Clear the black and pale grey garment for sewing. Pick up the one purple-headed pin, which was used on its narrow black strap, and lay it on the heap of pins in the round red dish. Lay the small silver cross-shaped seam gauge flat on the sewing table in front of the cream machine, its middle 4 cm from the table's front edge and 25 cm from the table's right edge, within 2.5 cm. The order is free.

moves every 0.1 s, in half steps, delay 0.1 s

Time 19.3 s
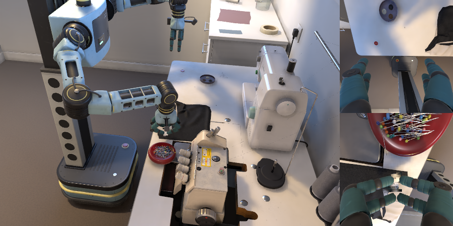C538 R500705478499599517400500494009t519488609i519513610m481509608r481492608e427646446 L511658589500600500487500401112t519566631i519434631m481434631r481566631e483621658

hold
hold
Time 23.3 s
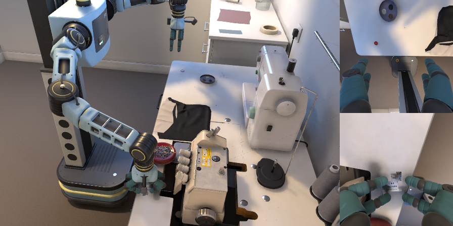C538 R484714411500600507400500494029t519478608i519523608m481518609r481482609e418640442 L511658589500600500487500401112t519566631i519434631m481434631r481566631e483621658

R493452504t500503499i500496499m500497499r500503499
R484438505t500503499
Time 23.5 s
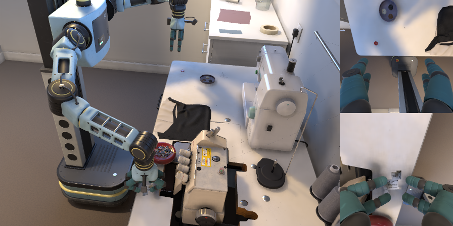C538 R484711411500600507400500494029t519478609i519523609m481518608r481483609e417639441 L511659589500600500487500401112t519566631i519434631m481434631r481566631e483621658

R469426507t500501500i500498500m500501500r500499500
R453418507t500495503i500504503m500507503r500493503
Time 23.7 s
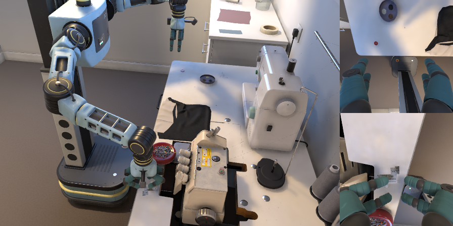C538 R483707412500600507400500494025t519480608i519520608m481516608r481484608e416637441 L511658589500600500487500401112t519566631i519434631m481434631r481566631e483621658

R440410508t500493504i500507504m500511504r500489504
R433410510t500494503i500507503r500490503
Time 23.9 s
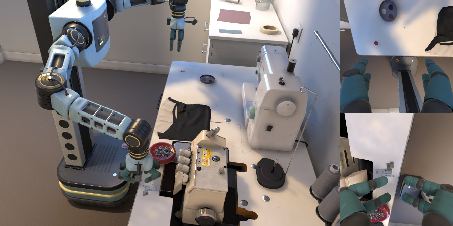C538 R479700412500600507400500494029t519477610i519522610m481520609r481480610e411633440 L511658589500600500487500401112t519566631i519434631m481434631r481566631e483621658

R441426510
R457448510
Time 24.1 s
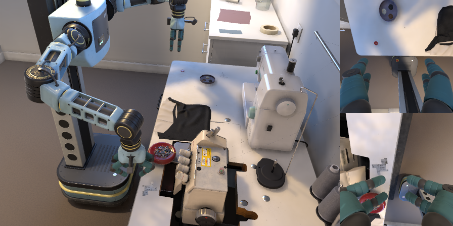C538 R473692413500600506400500494037t519473612i519526612m481526612r481474612e405626439 L511658589500600500487500401112t519566631i519434631m481434631r481566631e483621658

R475470505
hold
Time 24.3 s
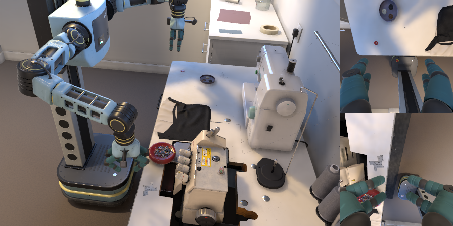C538 R469688413500600507400500494039t519473612i519528612m481527612r481473612e400620440 L511658589500600500487500401112t519566631i519434631m481434631r481566631e483621658

hold
hold
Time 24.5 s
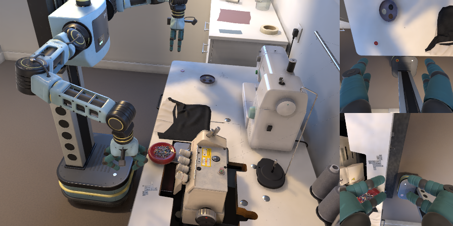C538 R469687413500600507400500494039t519473612i519528612m481527612r481473612e400619440 L511658589500600500487500401112t519566631i519434631m481434631r481566631e483621658

R499498503
hold
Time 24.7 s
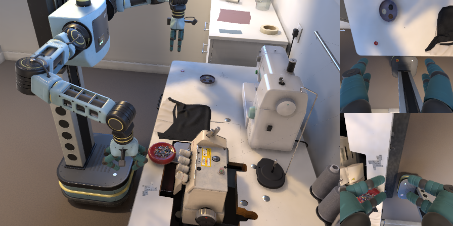C538 R469687413500600507400500494039t519473612i519528612m481527612r481473612e400620440 L511658589500600500487500401112t519566631i519434631m481434631r481566631e483621658

hold
hold
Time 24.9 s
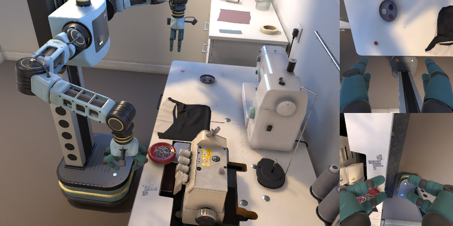C538 R469687413500600508400500494039t519473612i519528612m481527612r481473612e400620440 L511658589500600500487500401112t519566631i519434631m481434631r481566631e483621658

hold
hold
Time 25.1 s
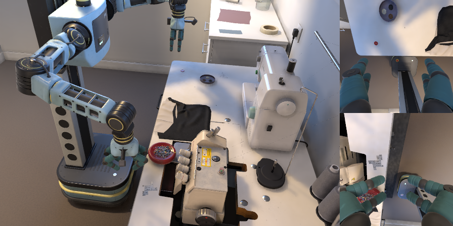C538 R469687413500600508400500494039t519473612i519528612m481527612r481473612e400620440 L511658589500600500487500401112t519566631i519434631m481434631r481566631e483621658

hold
hold
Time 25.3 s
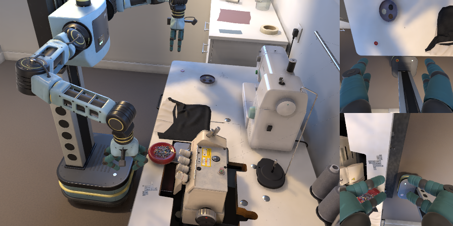C538 R469687413500600508400500494039t519473612i519528612m481527612r481473612e400620440 L511658589500600500487500401112t519566631i519434631m481434631r481566631e483621658

done
